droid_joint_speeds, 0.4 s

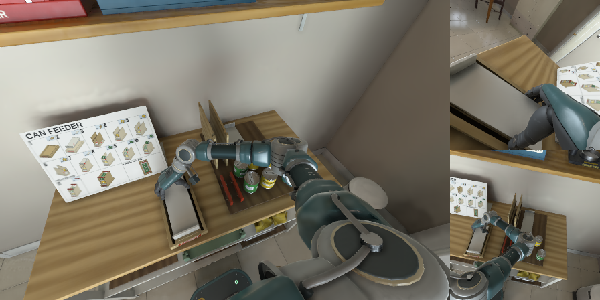R joints 55 31 -79 85 86 -53 -46, 495 17 866, -1 -3 -100, 1 100 -3, 93, tips 15 -7 124, 21 101 126, 4 100 125, -13 100 122, -28 95 107. Torso joints 801. Base. Head -25 50. Camera 124 -36 1517, 57 -27 -77, -43 -90 0

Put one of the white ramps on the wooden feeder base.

[0.00, 0.00, 0.00, 0.00, 0.00, 0.00, 0.00, 0.00, 0.000, -0.014, -0.006, 0.000, 0.016, -0.006, 0.000, 0.016, -0.003, 0.000, 0.018, 0.000, 0.001, 0.015, -0.007, 0.000, 0.000, 0.000, 0.000, 0.00, 0.00]
